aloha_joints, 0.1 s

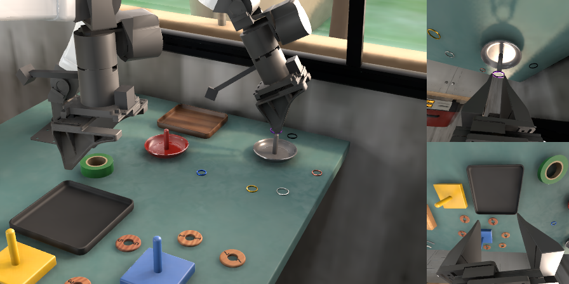R joints 50 29 67 85 93 47, 276 -6 128, 4 -5 -100, -5 100 -5, 75. L joints -1 26 87 37 90 0, 527 309 69, 50 1 -87, -2 100 0, 23. Camera 699 -675 563, -26 84 -48, 95 30 2
[-0.020, 0.448, 1.523, 0.647, 1.568, -0.001, 0.30, 0.878, 0.501, 1.162, 1.488, 1.631, 0.826, 1.00]

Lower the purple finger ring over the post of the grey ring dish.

[-0.018, 0.448, 1.563, 0.605, 1.577, 0.000, 0.27, 0.878, 0.501, 1.162, 1.488, 1.631, 0.826, 1.00]
